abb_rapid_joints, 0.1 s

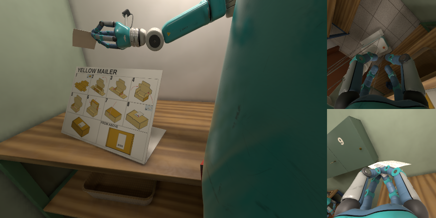R joints 77 94 -94 106 -100 -28 -4, 571 -367 1226, 83 55 6, 24 -27 -93, 0, tips 0 -6 123, 7 0 122, 0 6 123, -6 0 124. L joints 102 41 -106 108 107 -65 -88, 372 131 987, -14 7 -99, 96 26 -12, 27, tips 0 21 123, 20 0 123, 0 -20 123, -20 0 123. Torso joints 525. Base. Head -60 25. Camera 122 -80 1152, 45 -78 -43, -87 -50 0
T_ROB_R: MoveAbsJ [77.4,94.2,-93.9,105.7,-100.4,-27.8,-3.5], vmax, fine, tool0;
T_ROB_R: g_MoveTo 0.0;
T_ROB_R: Set_thumb [0.0,-5.7,122.6];
T_ROB_R: Set_index [6.7,0.0,122.5];
T_ROB_R: Set_middle [0.0,5.8,122.6];
T_ROB_R: Set_ring [-6.0,0.0,123.8];
T_ROB_L: MoveAbsJ [101.6,41.1,-106.2,108.0,107.3,-64.5,-87.9], vmax, fine, tool0;
T_ROB_L: g_MoveTo 27.0;
T_ROB_L: Set_thumb [0.0,20.5,122.8];
T_ROB_L: Set_index [20.3,0.0,123.2];
T_ROB_L: Set_middle [0.0,-19.9,123.3];
T_ROB_L: Set_ring [-20.0,0.0,123.3];
Set_torso [525.4];
Set_base [0.0,0.0,0.0];
Set_head [-60.1,25.3];

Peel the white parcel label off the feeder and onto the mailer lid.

T_ROB_R: MoveAbsJ [80.0,91.9,-91.5,109.5,-96.2,-21.4,1.9], vmax, fine, tool0;
T_ROB_R: Set_thumb [0.0,10.3,111.8];
T_ROB_R: Set_index [-12.3,1.0,110.4];
T_ROB_R: Set_middle [0.0,-17.1,104.7];
T_ROB_R: Set_ring [21.0,1.0,103.8];
T_ROB_L: g_MoveTo 27.2;
T_ROB_L: Set_thumb [0.0,20.7,122.9];
T_ROB_L: Set_index [20.6,0.0,123.3];
T_ROB_L: Set_middle [0.0,-19.6,122.9];
T_ROB_L: Set_ring [-19.6,0.0,122.9];
